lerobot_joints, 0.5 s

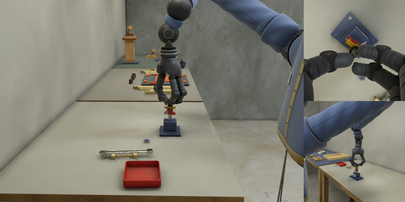R joints 129 27 -115 126 -66 24 50, 585 -68 117, -1 -1 -100, -73 69 0, 2, tips 0 -14 159, 15 14 161, -15 7 158. Torso joints 563. Base. Camera 447 1230 440, 15 -96 -23, -99 -15 -1
{"j1.pos": 128.6, "j2.pos": 27.3, "j3.pos": -114.8, "j4.pos": 126.2, "j5.pos": -65.9, "j6.pos": 24.1, "j7.pos": 49.8, "grip.pos": 1, "thumb_x.pos": 0.0, "thumb_y.pos": -13.8, "thumb_z.pos": 158.8, "index_x.pos": 15.2, "index_y.pos": 14.1, "index_z.pos": 161.1, "middle_x.pos": -15.2, "middle_y.pos": 6.8, "middle_z.pos": 158.3, "t1.pos": 562.9, "forward.pos": 0.0, "left.pos": 0.0, "turn_left.pos": 0.0}

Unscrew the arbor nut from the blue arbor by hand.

{"j1.pos": 130.7, "j2.pos": 26.4, "j3.pos": -117.3, "j4.pos": 126.9, "j5.pos": -62.9, "j6.pos": 24.8, "j7.pos": -4.2, "grip.pos": 0, "thumb_x.pos": 0.0, "thumb_y.pos": -9.3, "thumb_z.pos": 156.6, "index_x.pos": 15.2, "index_y.pos": 7.3, "index_z.pos": 158.0, "middle_x.pos": -15.2, "middle_y.pos": 7.4, "middle_z.pos": 158.3, "t1.pos": 562.5, "forward.pos": 0.0, "left.pos": 0.0, "turn_left.pos": 0.0}
